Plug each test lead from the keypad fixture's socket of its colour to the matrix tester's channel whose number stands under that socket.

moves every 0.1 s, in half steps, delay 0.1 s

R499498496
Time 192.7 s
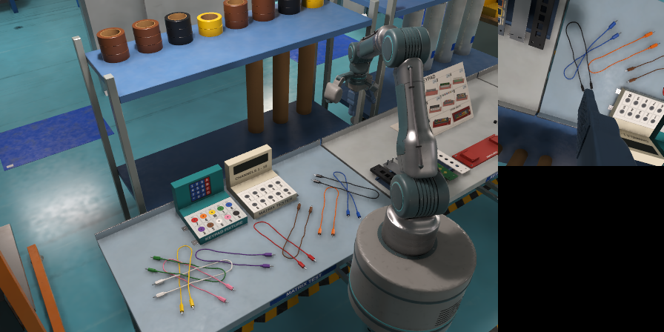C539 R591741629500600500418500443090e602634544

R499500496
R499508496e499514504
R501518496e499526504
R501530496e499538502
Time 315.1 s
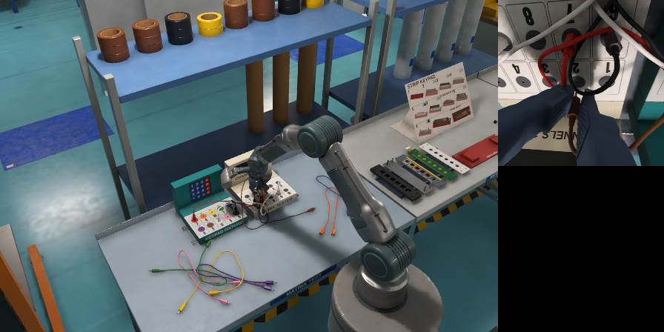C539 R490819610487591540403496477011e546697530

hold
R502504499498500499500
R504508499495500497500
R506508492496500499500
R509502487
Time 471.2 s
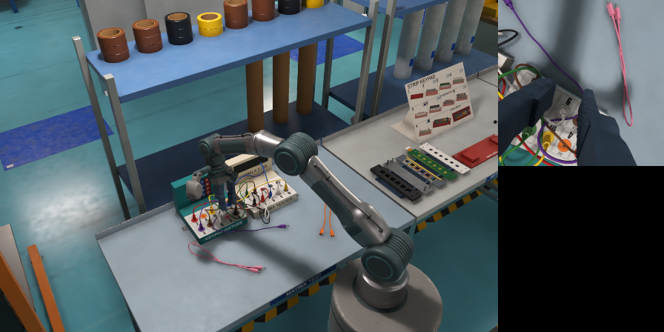C539 R469800560519593468440486422032e528712526

R576500510477450472500
R576500510480450468500
R576504510484450467500
R576508510486450467500
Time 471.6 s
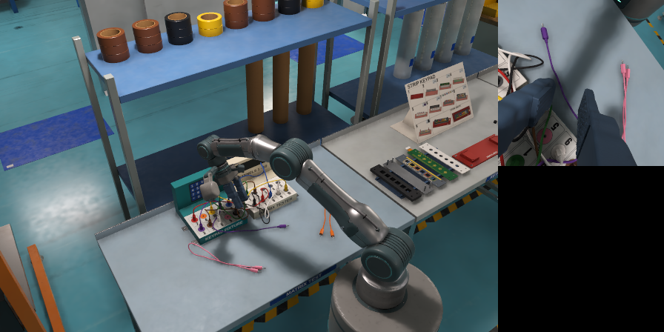C539 R484800563548581467467481407032e524719529

R577516512490450466500
R577522512493450464500
R576534510499450463500
R574544509504450463500
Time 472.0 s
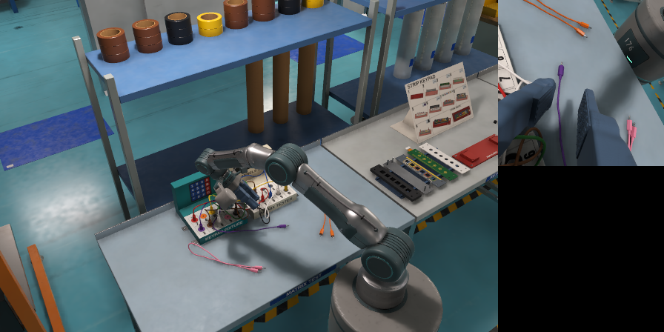C539 R499804565575565484497479402032e520722526

R573556507506452465500
R568562504507456469500
R556558500508466477500
R541548498507478488500
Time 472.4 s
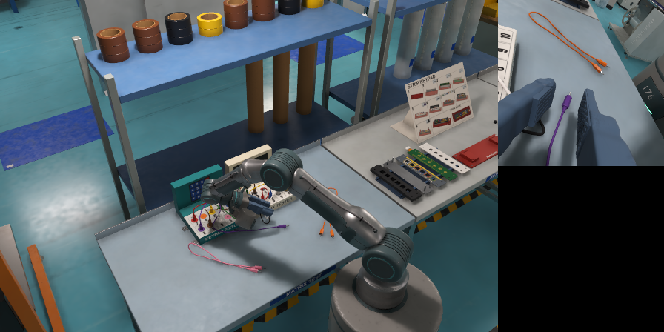C539 R513816567588545513523481405032e516724521

R529534498503490495500
R518520499
R511508501
hold
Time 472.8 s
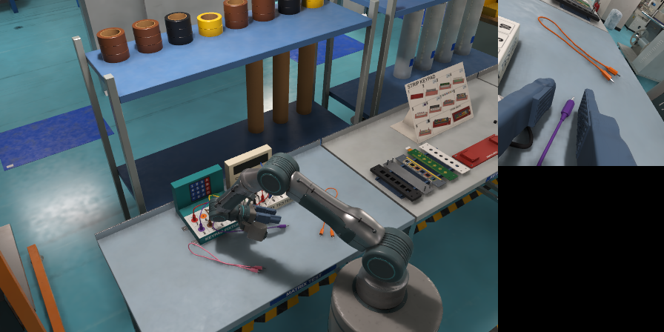C539 R518823567589541519529482406032e515726521

hold
hold
R515518502500498500494
R526536503501498502491
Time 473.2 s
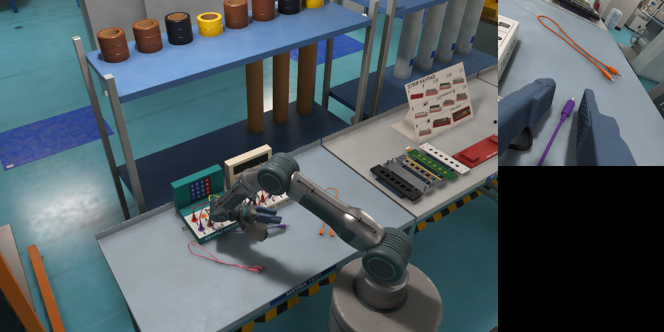C539 R519824567589541520529482406032e515726522

R528538502
R523528499
R518522499500500500500
R514518498
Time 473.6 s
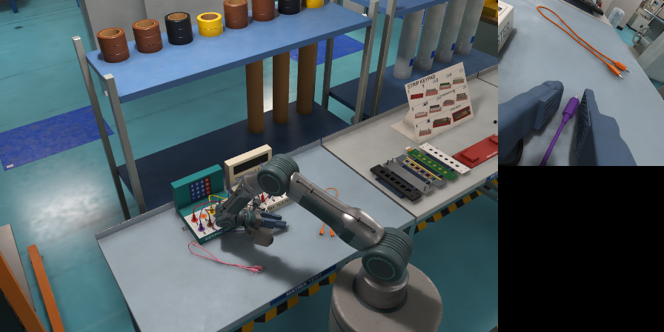C539 R523831567589542521530483406022e515729524

R510512499
R510510499498500499493
hold
R510510497
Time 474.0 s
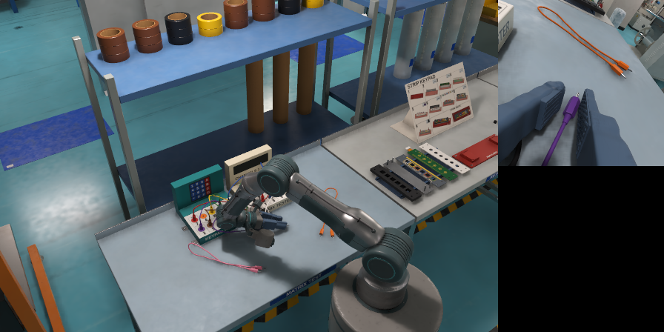C539 R523832568588542522531484406016e515729524

R508508493496502499500
hold
hold
R509508495496502499484
hold
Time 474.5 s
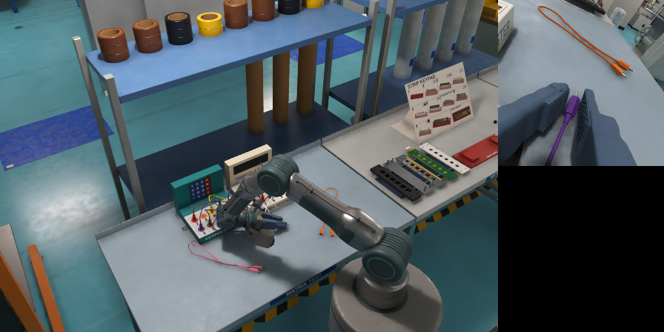C539 R523832568588542522530485406016e515729524

hold
hold
hold
R507506496498500499500
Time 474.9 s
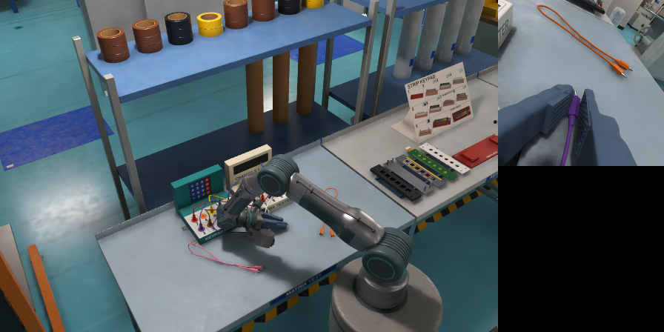C539 R523832568588542521530484406011e515729524

hold
hold
R505488496
R501468498498502499500
R499438502499512502500
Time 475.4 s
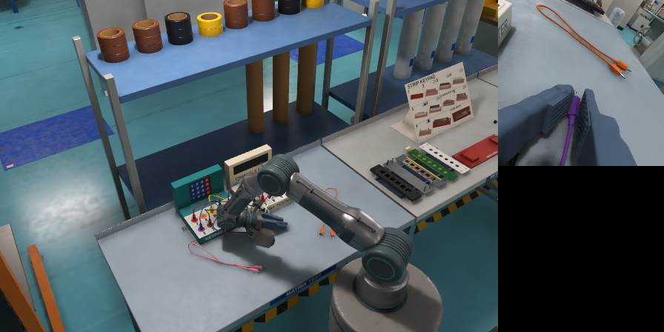C539 R523829567589541521530483406010e516728523

R498418507498526507500
R497404511498540513500
R495402516497550518500
R491406519499554523500
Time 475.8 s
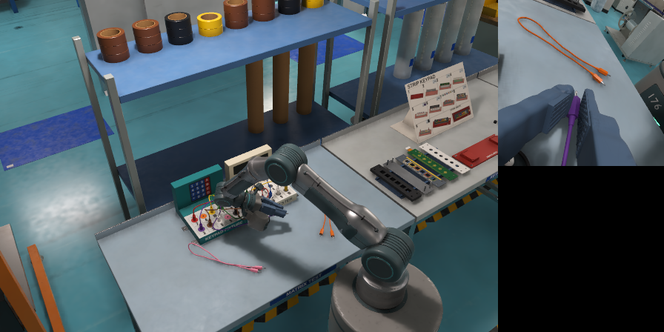C539 R522811570587550497506483402010e524718528

R491414519499554525500
R493422517502552529500
R495430516507550531500
R495436516512548534500
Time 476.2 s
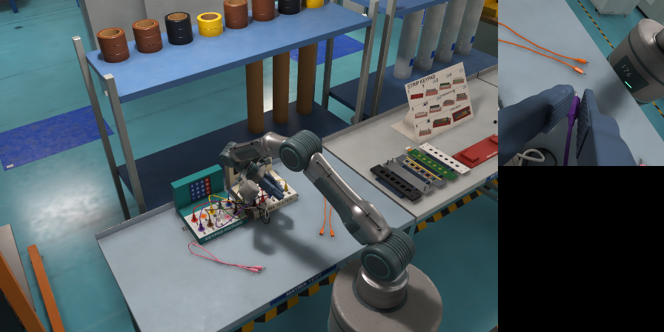C539 R520795574568566468473482405010e536710534

R493440517515546535500
R490446522517546535500
R490456528521544533500
R486474538524542532500
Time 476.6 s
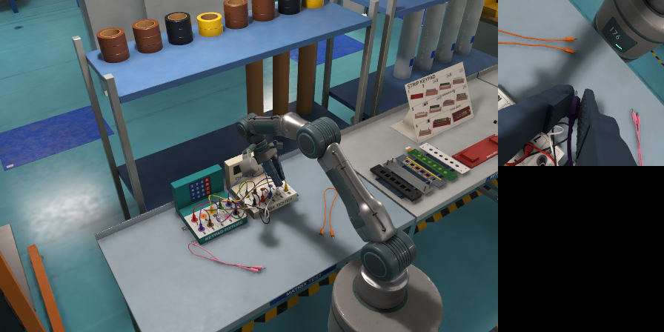C539 R518784579537584460447483417010e549699534

R480490544528542531500
R477500547532542530500
R474502545536540529500
R472500544539538526500
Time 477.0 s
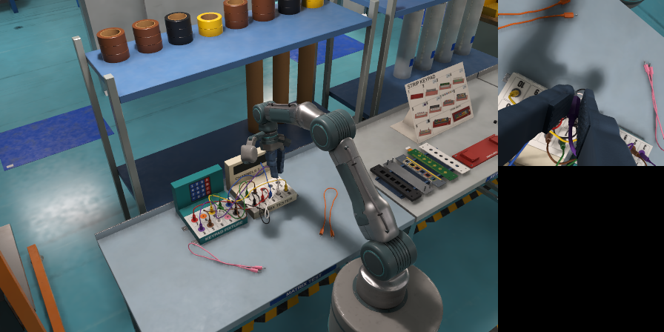C539 R513784588507596473427486433010e558691531

R472500544541538523500
R470504547542538523500
R470506547544538520500
R470514545546538515500
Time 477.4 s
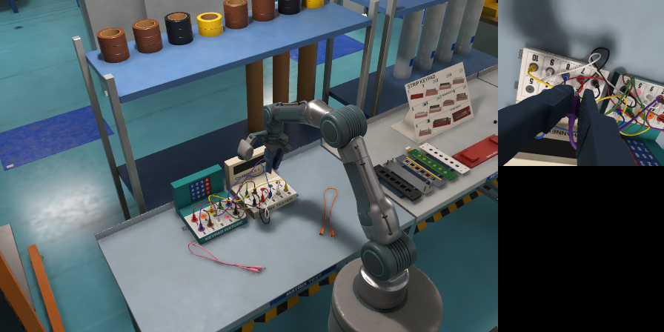C539 R506785598488599502413490452010e563684523

R471522542545536511500
R476534532543532510500
R483544520538526507500
R486558508528518504500
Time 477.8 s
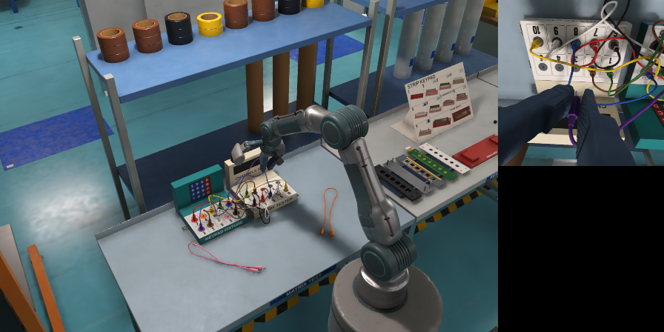C539 R502792606486593534404495473010e560682519

R488572508518510503500
R491588519509504501500
R495594531
R497580532
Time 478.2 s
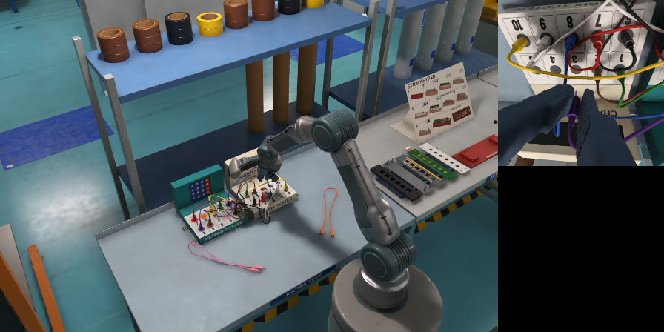C539 R499809611487590542403496477010e553690526

R499558523
R500534513
R500522506
R501510504
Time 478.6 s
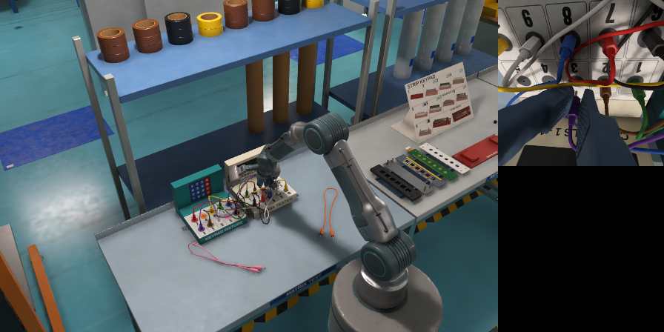C539 R499818614486590542403496477010e550696532

hold
hold
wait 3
R499498496
hold
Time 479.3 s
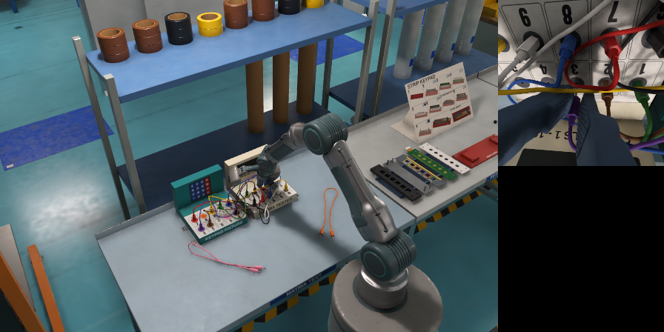C539 R499819615486590542403496477010e550696532

hold
hold
R506498494
R512500490
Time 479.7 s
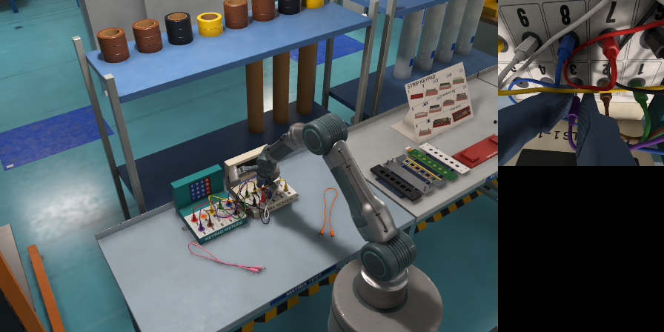C539 R499819614487590542403496477010e550696532

R510500491
R505502496
R501506498
R501506498
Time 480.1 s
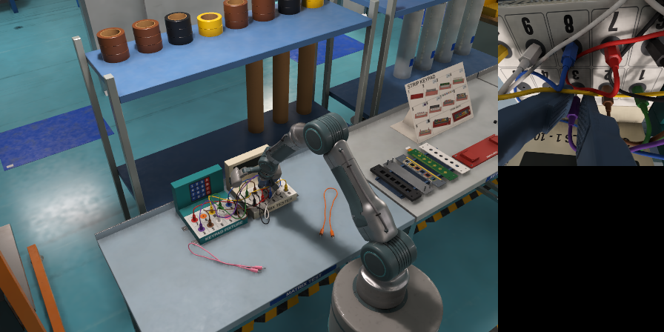C539 R500820614487590542403496477010e551696532

R501506498
R501506498
R501506498
R501504498
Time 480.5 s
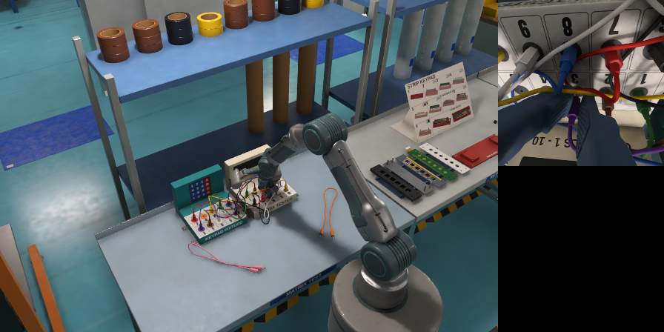C539 R500822613486589543403496477010e550697532

R501504498
hold
hold
hold
R501510498
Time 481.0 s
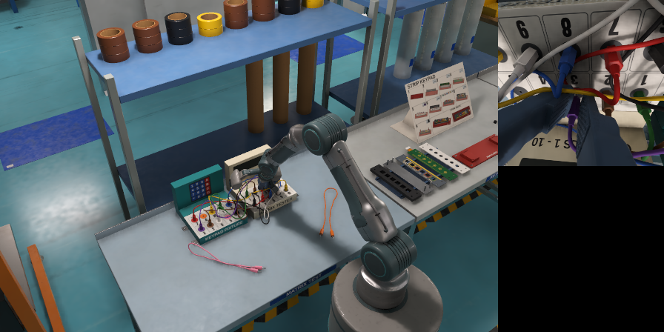C539 R500822613486589543403496477010e550697533

R501520498
R501520498
R501514498500500500510
R501506498498500501506
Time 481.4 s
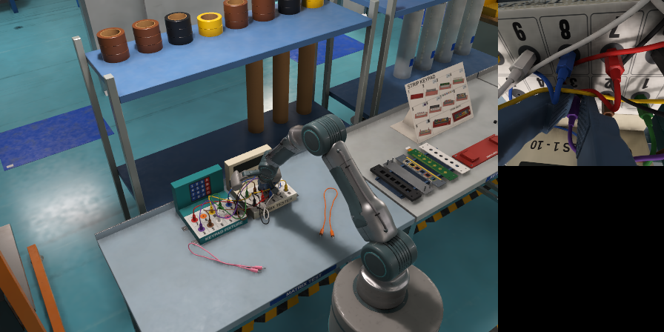C539 R500823613486589544403496477010e549698533

R502500499496502499500
R504498499486502496500
R504492499475502493500
R501492498468500491500
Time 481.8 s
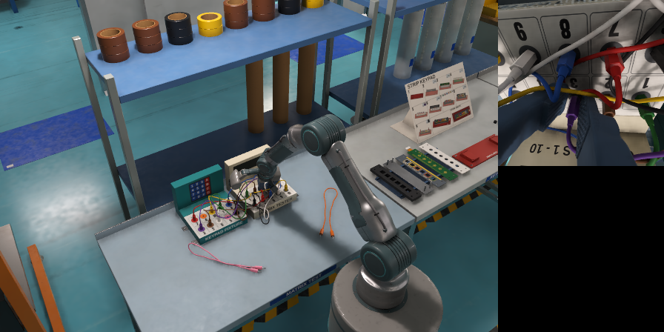C539 R500823614490593535402497478016e549699535

R501490498467500489500
R503492495467500489500
R503494495470502490500
R503496495479502494500
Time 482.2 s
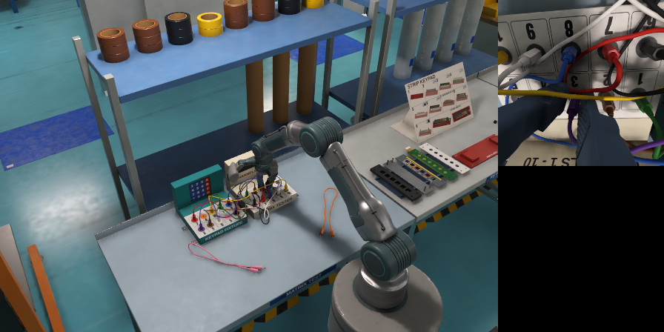C539 R500822613497599512402500479016e548706540

hold
hold
R502498499502500501484
R502498499
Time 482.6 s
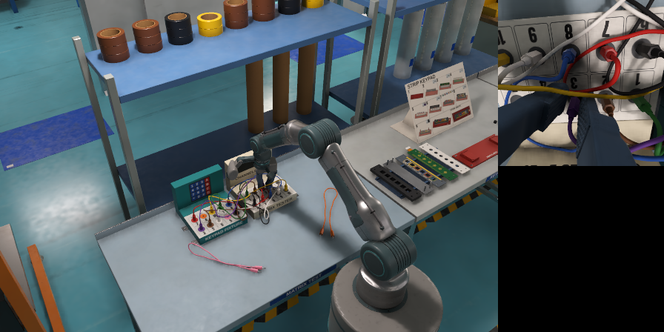C539 R500822613498600509402500479016e548707541

R502498499500500500500
hold
R504498499
R504508499
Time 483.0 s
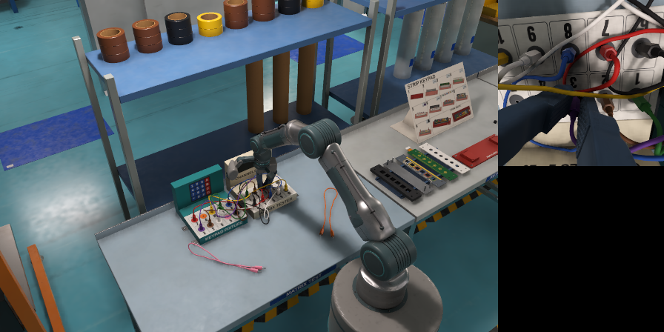C539 R500822613498600509402500479010e548707541

R504520499
R504534499
R504542499
R504538499
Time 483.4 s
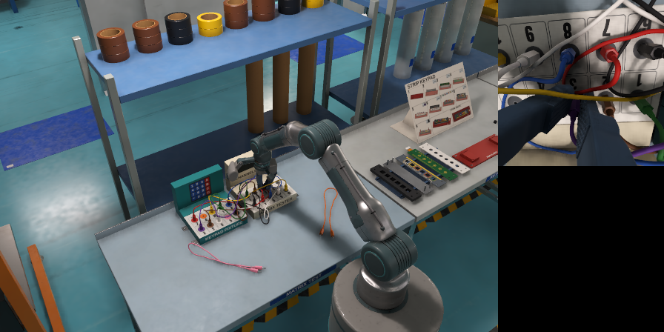C539 R500824613497599510402500480011e547708542

R503532497
R503516497
R503502497
R503498497
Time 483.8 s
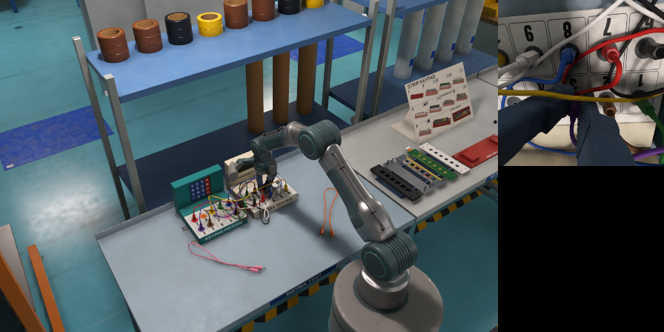C539 R500824613498600509402500479010e547708542

hold
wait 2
R502498499500500500510
R502498499500500500506
hold
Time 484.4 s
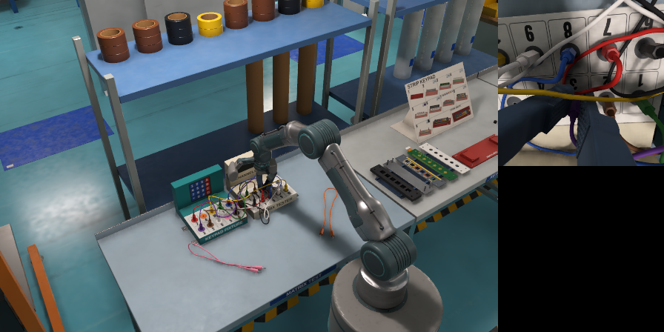C539 R500824613498600509402500479010e548708542

hold
hold
R501496498
R501494498
R499480498
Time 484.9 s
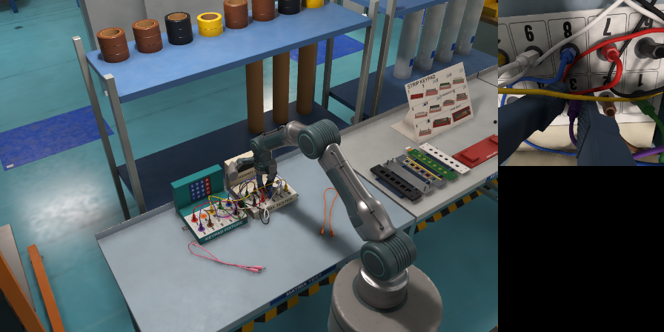C539 R500824613498600509402500479017e548708542

R499462498
R501436498
R501416491498496501500
R498408465488482502500
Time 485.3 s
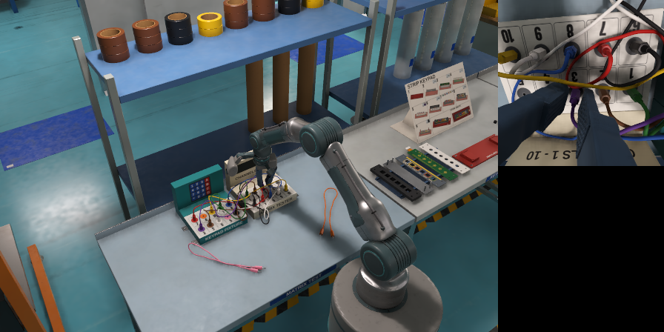C539 R500813612498600509402500478017e550702538

R493416435479468500515
R488446405470458499500
R486476385468454497500
R487494381465452494500
